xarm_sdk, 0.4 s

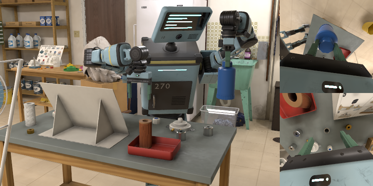R 518 -213 200, 1 -1 -100, -40 -91 1, 88. L 544 202 357, 0 1 -100, 96 -29 0, 47. Base. Camera 1989 -285 554, -97 5 -22, 5 100 -1
right.set_servo_cartesian([517.5, -213.3, 200.5, 179.7, -0.6, -23.8])
right.set_gripper_position(676)
left.set_servo_cartesian([544.0, 202.2, 357.1, -179.8, -0.3, 73.2])
left.set_gripper_position(364)
base.move(0.0, 0.0, 0.0)

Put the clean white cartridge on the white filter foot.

right.set_servo_cartesian([453.5, -276.9, 211.3, 179.9, -0.1, -29.8])
left.set_servo_cartesian([543.7, 201.7, 357.9, -179.8, -0.3, 73.1])
left.set_gripper_position(256)
base.move(-0.3, -0.1, 0.0)
